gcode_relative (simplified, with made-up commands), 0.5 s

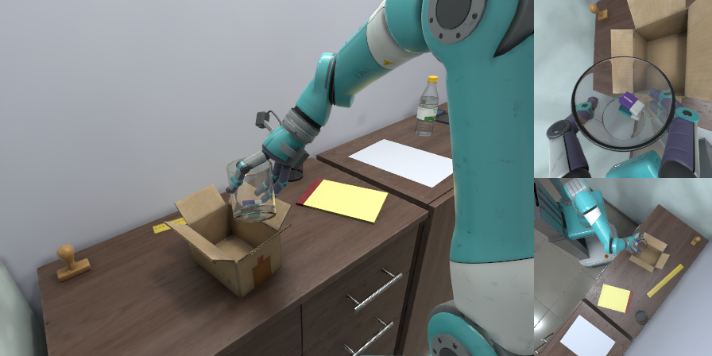R 323 -278 215, 65 14 -75, -53 -62 -58, 65, tips 0 -40 121, 10 39 123, -10 40 123. Camera 249 196 503, 8 -87 -49, -100 -5 -7

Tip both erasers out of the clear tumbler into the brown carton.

G91 G1 X43.1 Y35.2 Z-14.1 A9.5 B1.9 C-6.6 S49.7
